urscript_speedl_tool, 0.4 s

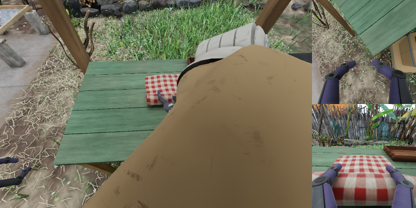R 81 559 452, -5 17 98, 100 0 5, 110, tips 0 -63 146, 0 63 146. L -484 504 70, 3 85 52, 85 25 -46, 40, tips 0 29 146, 0 -28 147. Base. Head -62 56. Camera 1424, 0 83 55, 100 0 0

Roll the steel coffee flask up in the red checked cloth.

speedl(in_tool([0.021, 0.000, 0.187, 0.00, 0.00, 0.00]), a=5) # right
rq_move(33) # right
set_thumb([0.000, 0.000, 0.000]) # right
set_index([0.000, 0.000, 0.000]) # right
speedl(in_tool([0.000, 0.000, 0.001, 0.00, 0.00, 0.00]), a=5) # left
rq_move(174) # left
set_thumb([0.000, 0.000, 0.000]) # left
set_index([0.000, 0.000, 0.000]) # left
set_base([0.000, 0.000, 0.000])
set_head([0.00, 0.00])
